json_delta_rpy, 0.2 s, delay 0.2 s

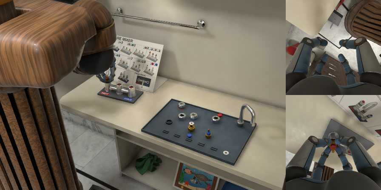R 762 170 93, 0 0 -100, -36 -93 0, 23, tips 0 -21 178, 21 -1 179, 0 21 178, -22 0 178. L 437 300 275, 0 0 -100, -26 -96 0, 60, tips 0 40 179, 39 0 179, 0 -40 179, -40 0 179. Base. Camera -692 -786 1067, 75 37 -54, 40 -91 -6

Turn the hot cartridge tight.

{"right": {"position": {"x": 0.7, "y": -0.7, "z": -0.2}, "rotation": {"roll": 0.0, "pitch": 0.0, "yaw": -9.0}, "grip": 0.04}}
